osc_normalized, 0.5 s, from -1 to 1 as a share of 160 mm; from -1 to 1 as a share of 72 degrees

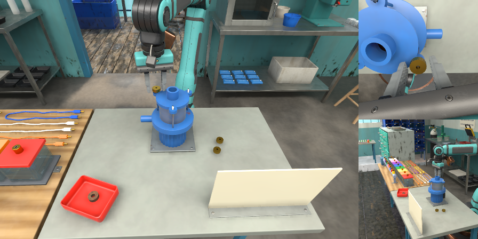R 357 -107 220, 0 0 -100, 21 -98 0, 39. Camera 927 -59 582, -75 4 -66, 4 100 2

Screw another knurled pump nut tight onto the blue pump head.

[0.056, 0.246, 0.314, 0.000, 0.000, 0.344, 0.29]
